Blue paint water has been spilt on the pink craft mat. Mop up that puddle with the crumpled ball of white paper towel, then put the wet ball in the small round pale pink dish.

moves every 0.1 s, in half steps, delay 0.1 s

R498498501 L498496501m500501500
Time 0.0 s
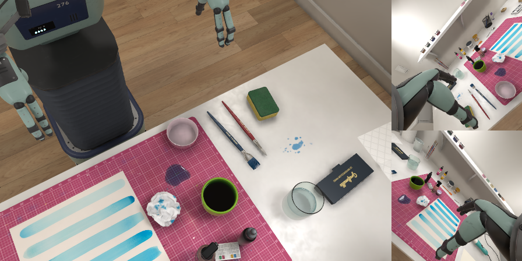C563 R433621317500600500552500415081t513490603i518589604m503590605e352600321 L512621371500600500448500585081t513510603i518411604m503410605e527616448

L494506487t500494501i500506501m500506500
L485524465t500489501i500511501m500512500
L479540444t500489501i500512501m500512500
L475550428t500488500i500511500m500512500
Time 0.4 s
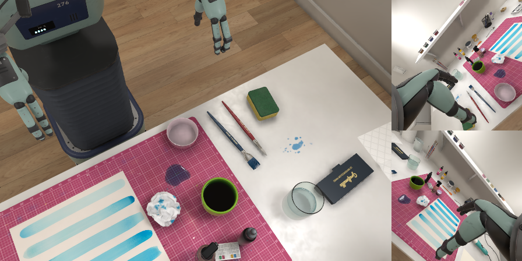C563 R434621317500600500552500415081t513490603i518589604m503590605e352600321 L510625366500600500448500585071t513503605i518420606m504419605e528617445

R496496502 L471556420t500489500i500511500m500512500
L471558419t500488500i500511500m500512500
L471558419t500488500i500511500m500512500
L471556420t500496500i500502500m500501500
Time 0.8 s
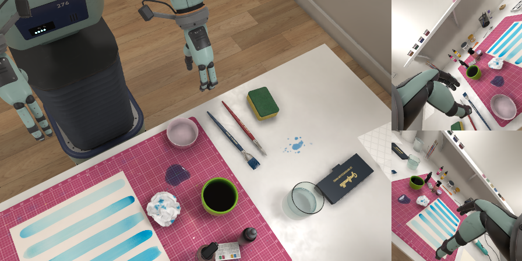C563 R433621317500600500552500415081t513490603i518589604m503590605e352600321 L505638348500600501448499585044t513490605i518433606m504433605e527623429

L473556419t501486498i500508499m500504499
L473558419t500498500i500503500m500503500e472552422
L472558418t500499500m500502500
L473558419t500489498i500509498m500506499
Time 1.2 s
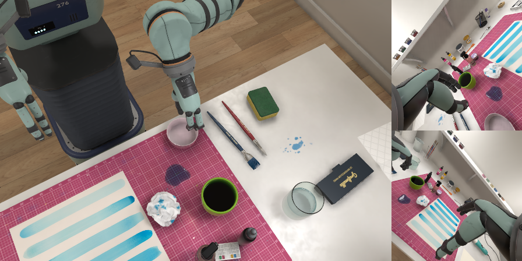C563 R433621317500600500552500415081t513490603i518589604m503590605e351600321 L498653327500600501448499585030t513481604i518439605m504438605e521634408

L471558420t500501500i500500499m500501500
L473560419i500498500
L475562423i500495501
L475566428
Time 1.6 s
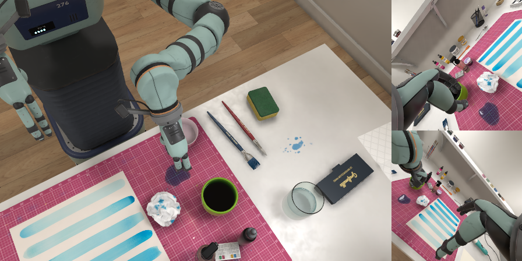C563 R433621317500600500552500415081t513490603i518589604m503590605e351600321 L493667309500600501448499585029t513481604i518440605m504440605e511642394

L478568433
L481570440
L486562453
L489546470
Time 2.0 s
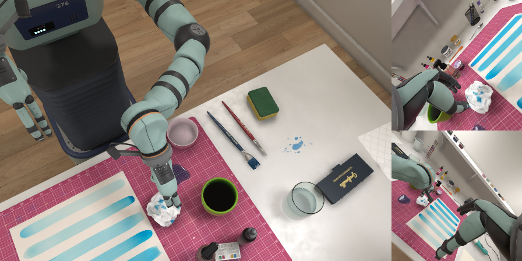C563 R433621317500600500552500415081t513490603i518589604m503590605e351600321 L488682295500600501448499585030t513482604i518439605m504440605e500650385

L495528485497500499500
hold
hold
hold
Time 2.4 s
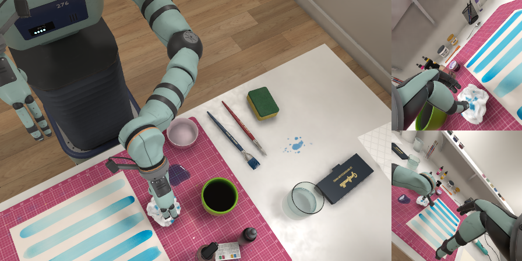C563 R433621317500600500552500415081t513490603i518589604m503590605e351600321 L488686293500600500448500585030t513482604i518439605m504440605e498651384

hold
hold
L500494504
hold
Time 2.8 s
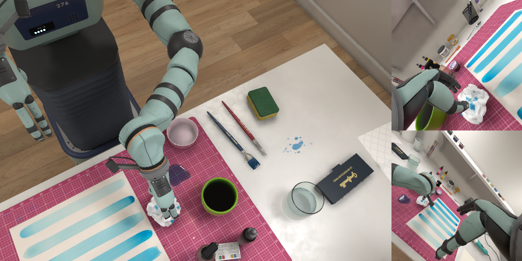C563 R433621317500600500552500415081t513490603i518589604m503590605e351600321 L488686293500600500448500585030t513482604i518439605m504440605e498651384

L500494504
hold
hold
L500516504
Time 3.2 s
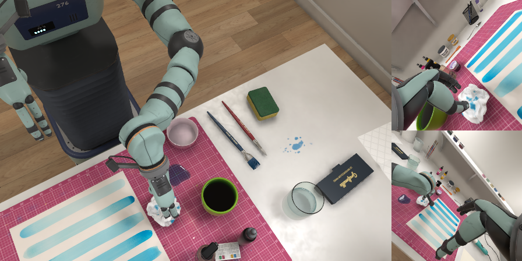C563 R433621317500600500552500415081t513490603i518589604m503590605e351600321 L488686293500600500448500585030t513482604i518439605m504440605e498651384

L500536504
L499544503
L499544503
L497536504
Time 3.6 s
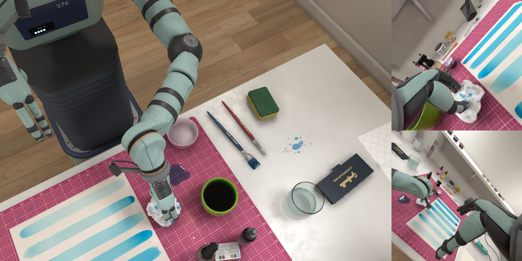C563 R433621317500600500552500415081t513490603i518589604m503590605e351600321 L488696293500600500448500585030t513482604i518439605m504440605e498656385

L498530505
L500522504
L499516503
hold
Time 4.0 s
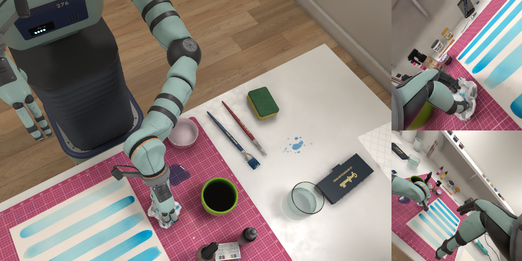C563 R433621317500600500552500415081t513490603i518589604m503590605e351600321 L488702293500600500448500585030t513482604i518439605m504440605e497659385

hold
hold
L504498513t500502500i500498500m500498500
L509498527
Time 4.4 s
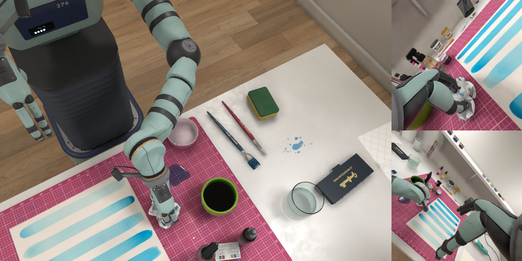C563 R433621317500600500552500415081t513490603i518589604m503590605e351600321 L488702293500600500448500585030t513482604i518439605m504440605e497659385

L512498541t499503500i500498500
L514498551
L516498555i500499500e543502537
L518498558
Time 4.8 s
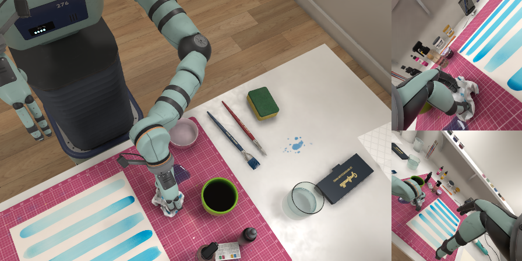C563 R433621317500600500552500415081t513490603i518589604m503590605e351600321 L491702304500600499448501585034t513484604i518437605m504438605e507661394

L516498559t500502501
L517498556
L514498547i500501500
L512498537
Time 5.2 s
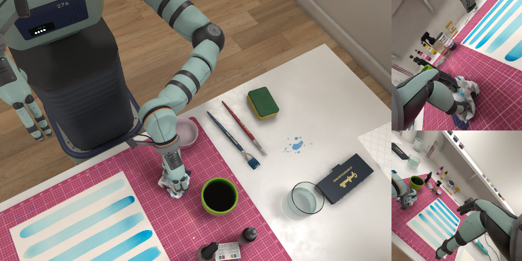C563 R433621317500600500552500415081t513490603i518589604m503590605e351600321 L494702315500600499448501585034t513484605i518437605m504438605e515662403

L514498524t499502500
L518498513
L514498511
L508498512
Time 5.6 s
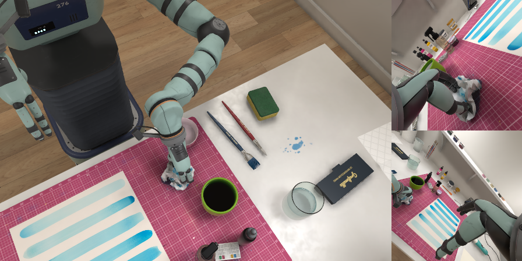C563 R433621317500600500552500415081t513490603i518589604m503590605e351600321 L498702319500600500448500585035t513485605i518437605m504438605e518661407

L498498510t498501500
L488498508
L479498502t499501500
L473498495
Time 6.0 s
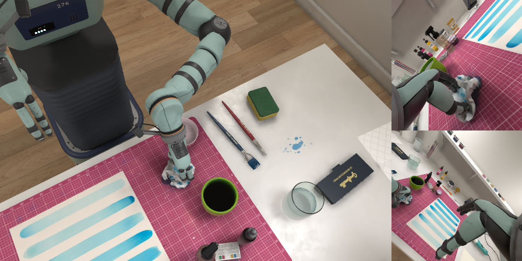C563 R433621317500600500552500415081t513490603i518589604m503590605e351600321 L496702320500600500448500585035t511485605i518437605m504438605e518662407

L474498488
L478498482t501500500
L484498481
L494498483
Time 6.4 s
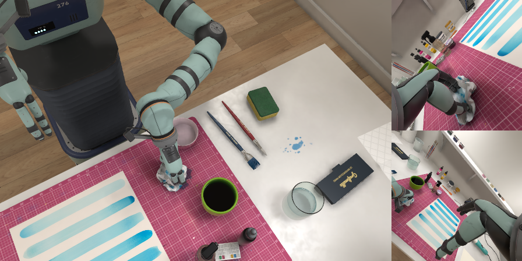C563 R433621317500600500552500415081t513490603i518589604m503590605e351600321 L491702317500600500448500585035t512485605i518438605m504438605e515662403

L507498487
L519496493t501499499
L525496501
L528498511i500499500
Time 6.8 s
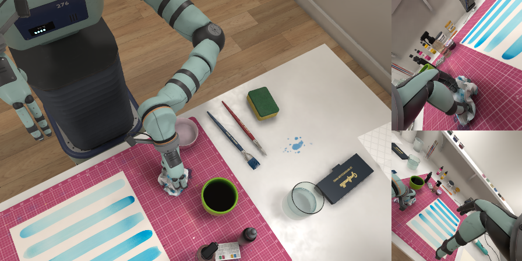C563 R433621317500600500552500415081t513490603i518589604m503590605e351600321 L495702315500600500448500585034t513484604i518438605m504438605e515662403

L527498518
L521496521t500500501
L514496524
L505498524
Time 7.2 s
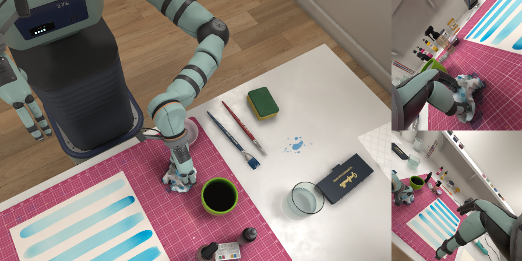C563 R433621317500600500552500415081t513490603i518589604m503590605e351600321 L499702318500600500448500585034t513484604i518437605m504438605e517662406

L492498520
L482498513
L475498504t500501500
L470498495
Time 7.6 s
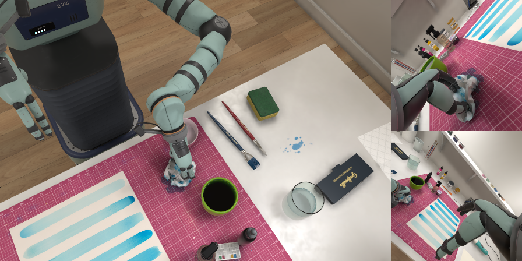C563 R433621317500600500552500415081t513490603i518589604m503590605e351600321 L497702321500600500448500585033t512483605i518437605m504438605e519662409

L470498490
L472498485
L479498479
L487498478
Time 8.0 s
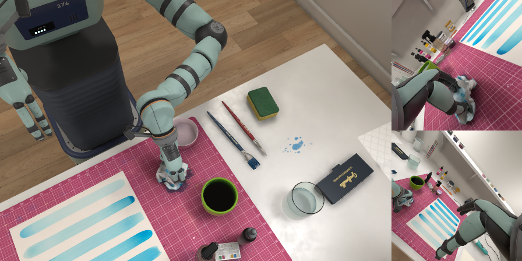C563 R433621317500600500552500415081t513490603i518589604m503590605e351600321 L491702318500600500448500585034t512484605i518437605m504438605e515663404

L499498480
L513496485
L521496494t501500500i500500501
L529498504
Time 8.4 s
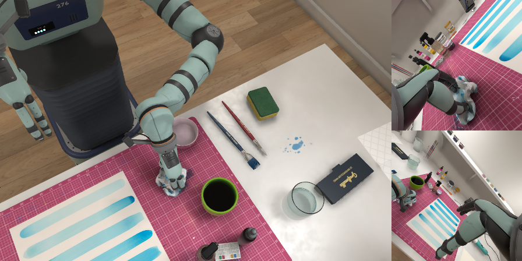C563 R433621317500600500552500415081t513490603i518589604m503590605e351600321 L493702314500600500448500585034t513485605i518438605m504438605e514662402

L529498513
L527498518i500499500
L524498522
L519498524
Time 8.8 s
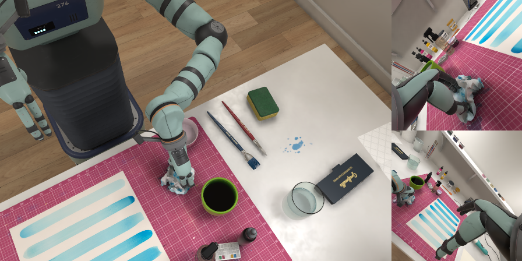C563 R433621317500600500552500415081t513490603i518589604m503590605e351600321 L499702317500600500448500585034t513484605i518438606m504438605e517662406

L508498525t499499500
L501498524e510494515
L497498517t499500500i500500499
hold
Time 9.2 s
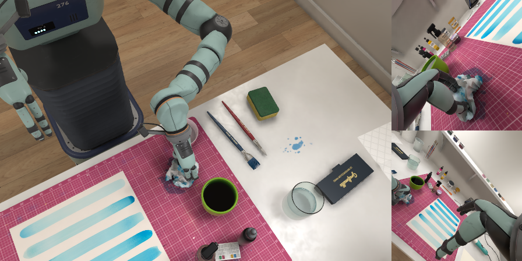C563 R433621317500600500552500415081t513490603i518589604m503590605e351600321 L500702322500600500448500585033t513483605i518437605m504438605e520661410

hold
hold
L479496499
L460496495t500501500i500500501
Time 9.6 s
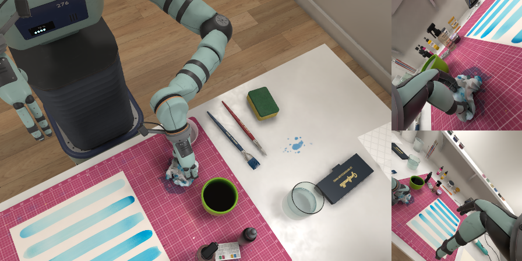C563 R433621317500600500552500415081t513490603i518589604m503590605e351600321 L498702321500600500448500585033t512483605i518437605m504438605e519661409

L450498485
L452498475
L462498470
L475498468
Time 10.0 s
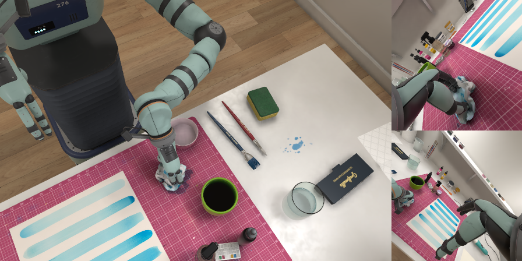C563 R433621317500600500552500415081t513490603i518589604m503590605e351600321 L490702317500600500448500585034t512484605i518437606m504438605e515662404

L490498467
L505498470
L523498484i500499500
L534498496
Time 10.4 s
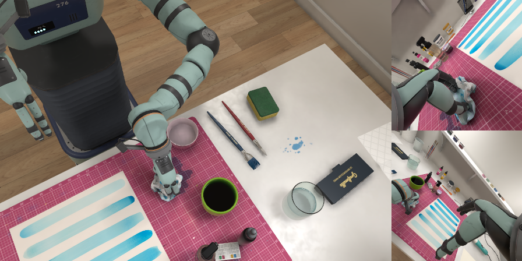C563 R433621317500600500552500415081t513490603i518589604m503590605e351600321 L490702310500600500448500585034t512484605i518438605m504438605e510662398

L541498511
L545498522
L538498535
L529496541
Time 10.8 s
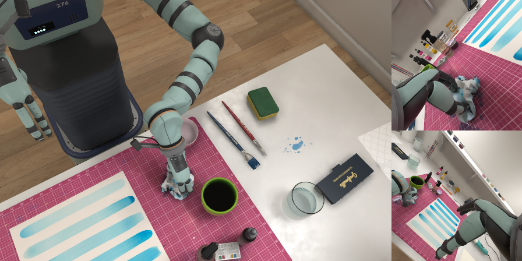C563 R433621317500600500552500415081t513490603i518589604m503590605e351600321 L499702314500600500448500585034t513484605i518437605m504438605e515662404

L516498541
L503498537
L487498527
L472498516
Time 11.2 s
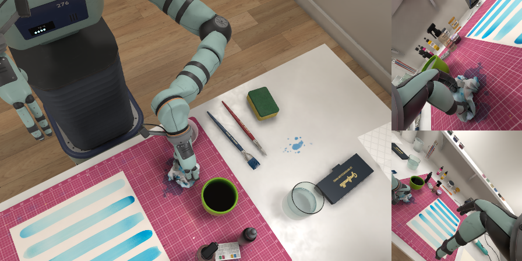C563 R433621317500600500552500415081t513490603i518589604m503590605e351600321 L500702321500600500448500585034t513484604i518437605m504438605e519662410

L465498502
L461498488
L464498478
L473498469
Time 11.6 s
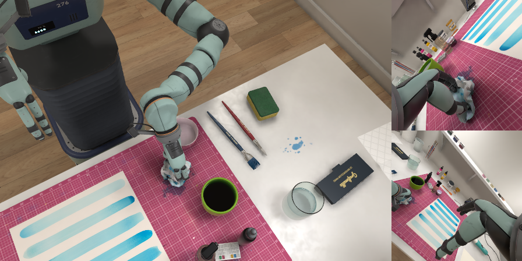C563 R433621317500600500552500415081t513490603i518589604m503590605e351600321 L492702319500600500448500585034t512484604i517437605m504438605e516663405

L486498467i500500499
L501498470
L517496480
L531496491e504492500
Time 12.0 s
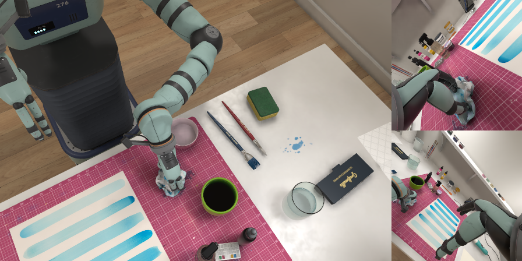C563 R433621317500600500552500415081t513490603i518589604m503590605e351600321 L491702313500600500448500585034t512485605i517438605m504438605e513663401

L541496506i500500501
L544496521
L538496532t500499500
L532498538
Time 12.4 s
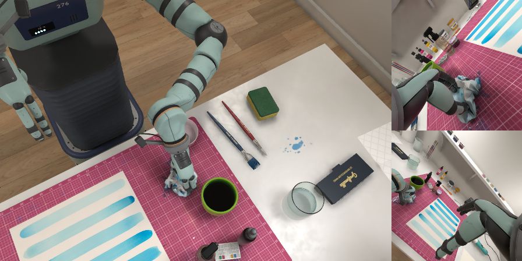C563 R433621317500600500552500415081t513490603i518589604m503590605e351600321 L501702316500600500448500585034t513484605i518438605m504438605e517661406

L520498539
L506498539
L489498532
L477498521
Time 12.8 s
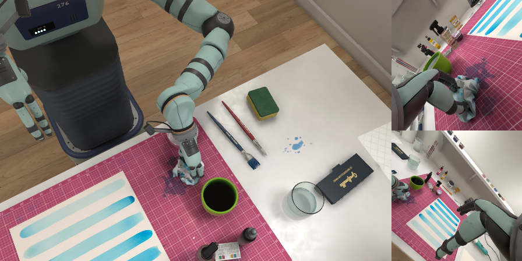C563 R433621317500600500552500415081t513490603i518589604m503590605e351600321 L503702323500600499448500585033t513484605i518437605m504438605e521661412

L466498504t500501500
L460498491
L462498478
L471498472
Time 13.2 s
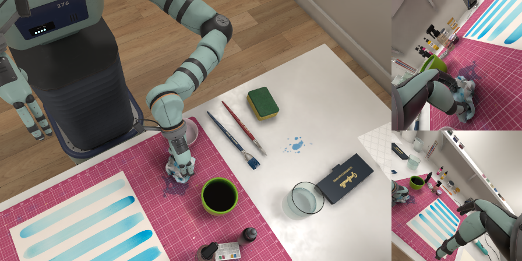C563 R433621317500600500552500415081t513490603i518589604m503590605e351600321 L496702323500600500448500585034t512484605i517438605m504438605e520662410

L482498469i501500500
L496496469
L513496476i501499500
L528498488
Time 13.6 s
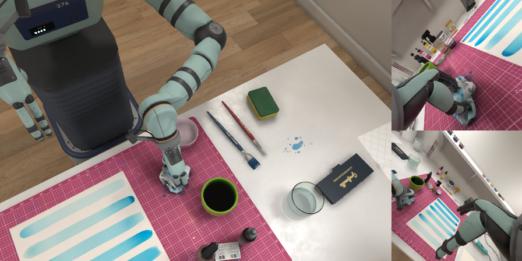C563 R433621317500600500552500415081t513490603i518589604m503590605e351600321 L495702315500600500448500585034t513484605i518438605m504438605e515662403

L538498504
L545496518i500498500
L543496528i499498500
L534498537
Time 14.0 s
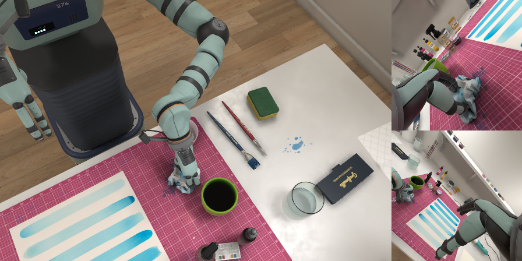C563 R433621317500600500552500415081t513490603i518589604m503590605e351600321 L503702317500600500448500585034t513484605i518437605m504438605e517662406

L522498540i499500500
L511496539i500501500
L504498525
L500498509
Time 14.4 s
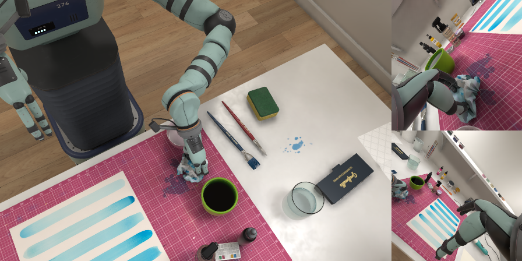C563 R433621317500600500552500415081t513490603i518589604m503590605e351600321 L507702325500600500448500585034t513484605i518437605m504438605e522661415

hold
hold
hold
L481496503e495496489
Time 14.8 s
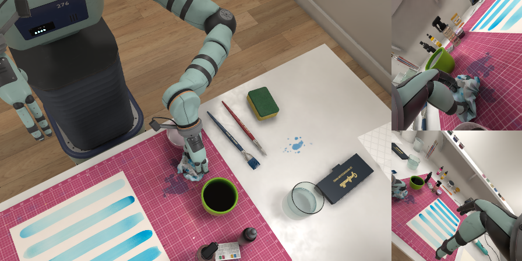C563 R433621317500600500552500415081t513490603i518589604m503590605e351600321 L507702325500600500448500585034t513484605i518437605m504438605e522661415

L462496499t499500500
L454498489
R498498501 L454498480
L463496471t501500500
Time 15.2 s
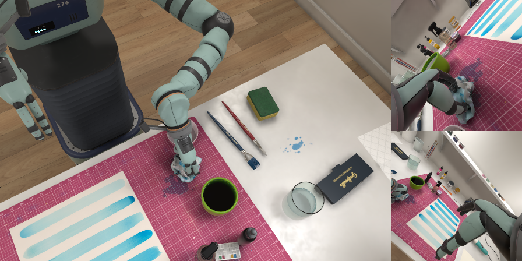C563 R433621317500600500552500415081t513490603i518589604m503590605e351600321 L498702323500600500448500585034t512484604i518437605m504438605e520661410

L477498467
L493498468
L506496472
L521498483
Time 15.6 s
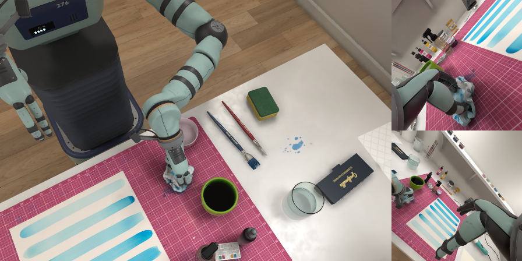C563 R433621317500600500552500415081t513490603i518589604m503590605e352600321 L496702316500600500448500585034t513484604i518438605m504438605e516662405

L529498495
L529496508
L525496519i500499500
L520498526
